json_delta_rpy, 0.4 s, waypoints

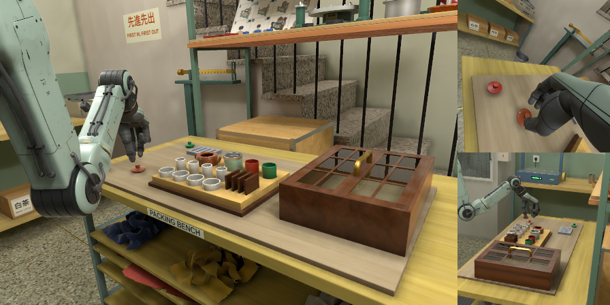R 520 253 72, 0 -1 -100, 86 51 -1, 31, tips 20 31 149, 31 81 150, 8 81 150, -13 48 80. Base. Camera -151 -499 351, 82 49 -29, 50 -87 -5

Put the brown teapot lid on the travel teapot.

{"arm": {"position": {"x": 3.0, "y": -5.0, "z": -30.4}, "rotation": {"roll": 0.3, "pitch": -0.1, "yaw": 0.0}, "thumb": {"thumb_x": 0.1, "thumb_y": -0.3, "thumb_z": 0.0}, "index": {"index_x": 0.0, "index_y": 0.1, "index_z": -0.3}, "middle": {"middle_x": 0.0, "middle_y": 0.1, "middle_z": 0.0}, "ring": {"ring_x": 0.0, "ring_y": 0.0, "ring_z": 0.1}}}
